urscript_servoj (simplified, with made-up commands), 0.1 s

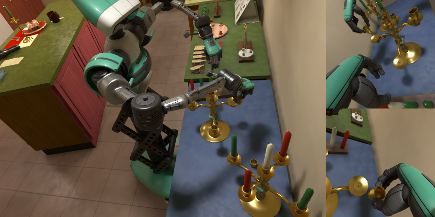R joints 98 45 -104 93 103 -43 -14, 536 -95 274, 0 1 -100, 55 83 1, 23, tips 15 25 124, 23 64 125, 6 63 125, -10 43 56, -22 42 51. L joints 102 73 -108 124 96 -46 -14, 399 166 275, 0 1 -100, -49 87 1, 42, tips 16 -18 124, 23 -75 125, 6 -75 125, -10 -40 66, -21 -39 60. Torso joints 346. Base. Camera 503 -861 1022, -29 65 -70, 96 20 -22
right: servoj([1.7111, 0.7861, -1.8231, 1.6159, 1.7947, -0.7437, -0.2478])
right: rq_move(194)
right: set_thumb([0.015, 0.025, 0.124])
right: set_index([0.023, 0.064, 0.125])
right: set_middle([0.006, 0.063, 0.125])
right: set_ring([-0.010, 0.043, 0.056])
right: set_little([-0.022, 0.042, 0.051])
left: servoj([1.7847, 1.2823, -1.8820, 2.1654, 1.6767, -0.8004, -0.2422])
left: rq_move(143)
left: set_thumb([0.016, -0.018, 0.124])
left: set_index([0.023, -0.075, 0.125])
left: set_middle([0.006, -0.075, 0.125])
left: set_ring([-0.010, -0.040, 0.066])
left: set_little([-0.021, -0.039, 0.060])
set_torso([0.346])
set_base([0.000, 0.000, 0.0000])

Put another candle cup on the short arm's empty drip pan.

right: servoj([1.6871, 0.7551, -1.7592, 1.6174, 1.8859, -0.8196, -0.4201])
right: rq_move(234)
right: set_thumb([0.015, 0.040, 0.121])
right: set_index([0.023, 0.059, 0.124])
right: set_middle([0.006, 0.054, 0.122])
right: set_little([-0.021, 0.042, 0.051])
left: servoj([1.7838, 1.2824, -1.8826, 2.1645, 1.6774, -0.8004, -0.2434])
left: set_index([0.023, -0.076, 0.125])
left: set_middle([0.006, -0.075, 0.126])
left: set_ring([-0.010, -0.041, 0.065])
